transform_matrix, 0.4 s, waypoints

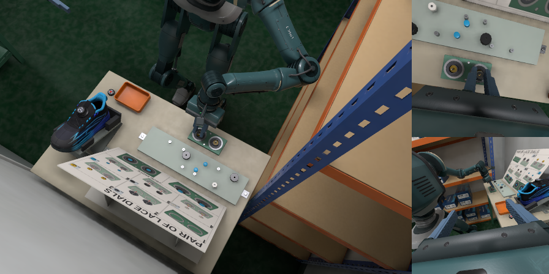R 325 -237 247, 6 97 -22, 100 -6 2, 110. L 462 280 50, 39 0 -92, -1 -100 0, 17. Base. Camera 778 473 1015, -30 -16 -94, -50 87 1
right matrix: -0.006 0.998 0.063 0.325 0.220 -0.061 0.974 -0.237 0.975 0.020 -0.219 0.247; gripper: 0.110
left matrix: 0.921 -0.012 0.390 0.462 -0.013 -1.000 -0.002 0.280 0.390 -0.003 -0.921 0.050; gripper: 0.017
base: 0.000 0.000 0.000

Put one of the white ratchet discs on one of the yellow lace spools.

right matrix: -0.006 0.998 0.064 0.325 0.220 -0.061 0.974 -0.237 0.975 0.020 -0.220 0.247
left matrix: 0.920 -0.013 0.391 0.462 -0.013 -1.000 -0.002 0.280 0.391 -0.003 -0.920 0.047; gripper: 0.012
